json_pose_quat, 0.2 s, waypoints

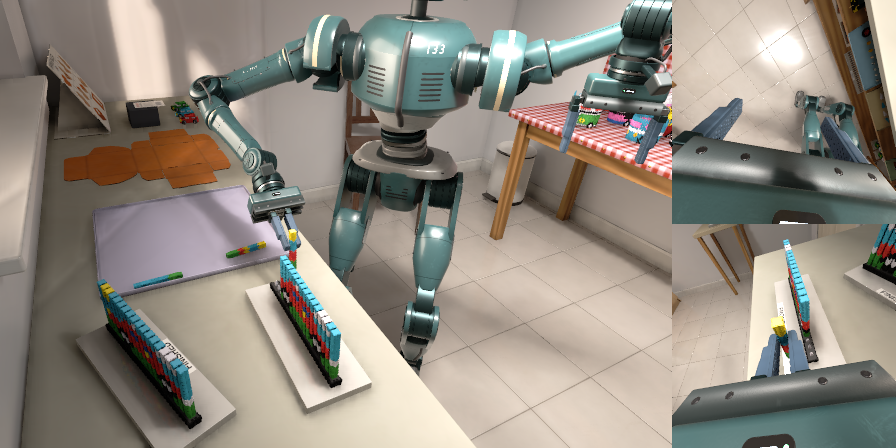R 475 -138 119, 61 61 -50, 71 -71 0, 13. L 348 391 361, 0 0 -100, 0 -100 0, 110. Base. Camera 1187 164 628, -82 -24 -51, -31 95 4
{"right": {"position": [0.475, -0.138, 0.119], "rotation": [0.192, -0.799, -0.332, -0.462], "gripper": 0.013}, "left": {"position": [0.348, 0.391, 0.361], "rotation": [0.000, 1.000, 0.000, 0.000], "gripper": 0.110}, "base": [0.000, 0.000, 0.000]}

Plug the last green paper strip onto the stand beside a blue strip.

{"right": {"position": [0.500, -0.144, 0.116], "rotation": [0.192, -0.799, -0.332, -0.464], "gripper": 0.008}}
